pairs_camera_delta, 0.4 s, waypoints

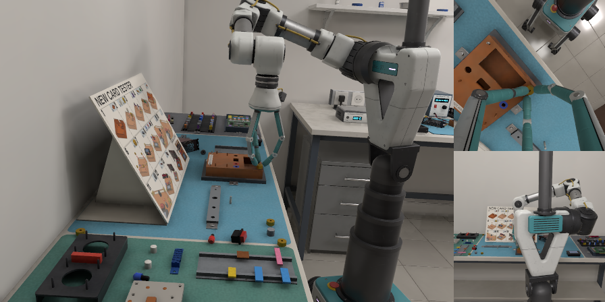R 91 26 1032, -6 95 31, 33 31 -89, 11, tips 0 -8 199, 11 9 201, -13 3 201. Base. Camera 398, 6 -95 -31

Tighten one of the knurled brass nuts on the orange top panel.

position x=+0 y=+0 z=+1 rotation rx=+2.9 ry=-49.5 rz=-16.1 grip=-7 thumb thumb_x=+0 thumb_y=+0 thumb_z=+0 index index_x=-3 index_y=-4 index_z=-1 middle middle_x=+6 middle_y=+1 middle_z=-1 | base forward=+0 left=+0 turn_left=+0.0
